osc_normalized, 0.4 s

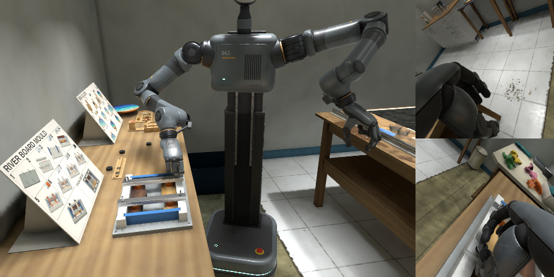R 507 -188 74, 0 1 -100, 91 42 0, 2, tips 17 31 108, 25 56 108, 6 44 65, -13 42 58. L 461 419 216, 1 0 -100, -36 -93 0, 39, tips 17 -19 124, 26 -75 125, 6 -74 125, -13 -40 66. Base. Camera 1429 137 590, -91 -20 -36, -21 98 -2

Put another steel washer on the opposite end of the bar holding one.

[0.007, -0.010, -0.008, 0.000, 0.000, 0.000, 1.00, 0.000, 0.000, 0.000, 0.000, 0.000, 0.000, 0.000, 0.000, 0.000, 0.000, 0.000, 0.000, 0.000, 0.000, 0.000, 0.000, 0.000, 0.000, 0.18, 0.000, 0.000, 0.000, 0.000, 0.000, 0.000, 0.000, 0.000, 0.000, 0.000, 0.000, 0.000, 0.000, 0.000, 0.000]
